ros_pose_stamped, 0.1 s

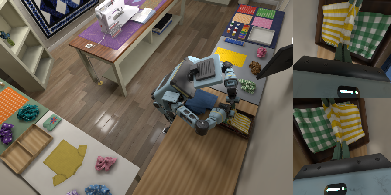R 568 -65 139, 45 24 -86, 89 -9 45, 4. L 574 54 135, 44 -24 -87, -89 -1 -45, 3. Base. Camera 327 -1022 1576, -33 46 -82, 87 48 -8
right_pose: {position: {x: 0.5684, y: -0.0651, z: 0.1385}, orientation: {x: 0.693, y: 0.670, z: 0.255, w: 0.076}}
right_gripper: {position: 0.0044}
left_pose: {position: {x: 0.5739, y: 0.0545, z: 0.1347}, orientation: {x: -0.667, y: 0.698, z: -0.248, w: 0.078}}
left_gripper: {position: 0.0033}
base: {forward: 0.0000, left: 0.0000, turn_left: 0.000}

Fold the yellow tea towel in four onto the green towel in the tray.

right_pose: {position: {x: 0.5528, y: -0.0654, z: 0.1246}, orientation: {x: 0.696, y: 0.670, z: 0.249, w: 0.068}}
right_gripper: {position: 0.0058}
left_pose: {position: {x: 0.5589, y: 0.0555, z: 0.1207}, orientation: {x: -0.668, y: 0.700, z: -0.242, w: 0.071}}
left_gripper: {position: 0.0000}
